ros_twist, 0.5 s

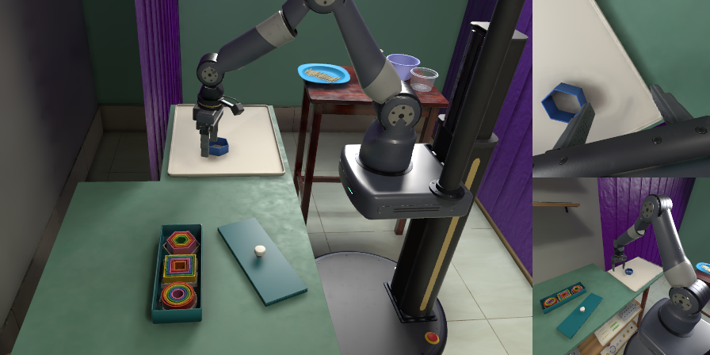R 555 -74 86, 3 0 -100, 30 96 1, 80. Base. Camera 581 1075 754, -14 -82 -56, -99 13 6

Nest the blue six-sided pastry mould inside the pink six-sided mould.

twist: {linear: {x: -0.041, y: -0.186, z: -0.045}, angular: {x: 0.01, y: 0.06, z: -0.15}}
gripper: {position: 0.080}
cmd_vel: {linear: {x: 0.000, y: 0.000}, angular: {z: 0.000}}
